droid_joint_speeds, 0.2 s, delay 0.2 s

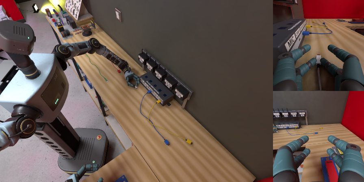R joints 21 124 -72 129 61 46 108, 396 -362 1075, 83 52 -21, 53 -85 0, 44, tips 19 -30 131, 19 30 131, -19 29 131, -19 -30 131. L joints 50 63 -98 59 21 62 133, 510 337 876, 55 -81 -20, -83 -56 0, 39, tips 19 29 131, 19 -26 131, -19 -11 129, -19 11 129. Torso joints 753. Base. Camera 580 -488 1852, -5 62 -79, 100 7 0

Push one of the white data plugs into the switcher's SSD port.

[0.00, 0.00, -0.01, 0.00, 0.00, 0.01, 0.00, 0.61, 0.000, 0.000, 0.000, 0.000, 0.000, 0.000, 0.000, 0.000, 0.000, 0.000, 0.000, 0.000, 0.09, 0.21, 0.01, 0.36, -0.04, -0.22, 0.02, 0.62, 0.000, 0.000, 0.000, 0.000, 0.000, 0.000, 0.000, 0.000, 0.000, 0.000, 0.000, 0.000, 0.000, 0.000, 0.000, 0.00]
